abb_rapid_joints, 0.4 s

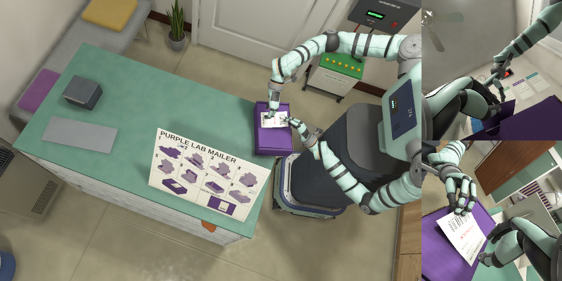R joints 62 32 -49 79 110 -78 -30, 515 -22 1006, 14 5 -99, -10 99 4, 30, tips 13 18 104, 18 60 106, 4 61 105. L joints 4 12 -44 100 48 34 -47, 425 -14 981, 82 -51 -26, -34 -6 -94, 0, tips 13 -33 104, 18 -41 104, 4 -43 104. Torso joints 333. Base. Camera 751 610 2101, -1 -39 -92, -99 -15 8
T_ROB_R: MoveAbsJ [61.9,31.9,-49.0,79.0,110.4,-78.4,-29.7], vmax, fine, tool0;
T_ROB_R: g_MoveTo 29.9;
T_ROB_R: Set_thumb [12.8,17.9,104.4];
T_ROB_R: Set_index [17.7,60.3,105.7];
T_ROB_R: Set_middle [3.6,60.5,105.4];
T_ROB_L: MoveAbsJ [3.6,12.5,-44.3,100.0,48.4,33.8,-47.2], vmax, fine, tool0;
T_ROB_L: g_MoveTo 0.0;
T_ROB_L: Set_thumb [13.4,-32.6,103.6];
T_ROB_L: Set_index [18.0,-41.1,104.1];
T_ROB_L: Set_middle [4.0,-43.2,104.1];
Set_torso [333.5];
Set_base [0.0,0.0,0.0];

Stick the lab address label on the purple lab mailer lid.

T_ROB_R: MoveAbsJ [61.2,31.3,-49.3,79.1,109.3,-77.6,-29.9], vmax, fine, tool0;
T_ROB_R: g_MoveTo 29.8;
T_ROB_R: Set_thumb [12.7,18.1,104.4];
T_ROB_R: Set_index [17.7,60.2,105.8];
T_ROB_R: Set_middle [3.6,60.6,105.8];
T_ROB_L: MoveAbsJ [3.6,12.5,-44.2,100.0,48.4,33.7,-47.2], vmax, fine, tool0;
T_ROB_L: Set_thumb [14.9,-39.5,101.4];
T_ROB_L: Set_index [17.2,-35.8,101.7];
T_ROB_L: Set_middle [4.0,-41.7,103.3];
Set_base [0.0,-0.1,0.0];
